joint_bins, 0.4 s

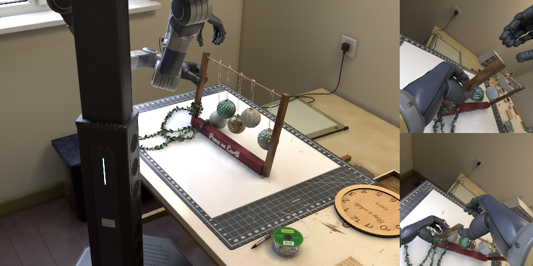R joints -48 28 35 123 -51 -111 25, 412 -202 408, 0 1 -100, 70 -71 -1, 44, tips 15 17 124, 21 77 125, 4 77 125, -12 77 121, -28 79 109. L joints -55 29 55 55 54 -80 -12, 385 -187 267, -66 -73 -17, -75 64 17, 16, tips 15 -30 125, 21 -61 126, 4 -61 125, -12 -61 122, -27 -57 109. Torso joints 719. Camera -1387 -538 1088, 84 17 -51, 21 -98 3

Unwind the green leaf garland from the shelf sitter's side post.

128 128 128 128 128 128 128 119 128 128 128 128 128 128 128 128 128 128 128 128 128 128 128 146 142 122 102 125 123 104 2 128 128 128 128 128 128 128 128 128 128 128 128 128 128 128 128
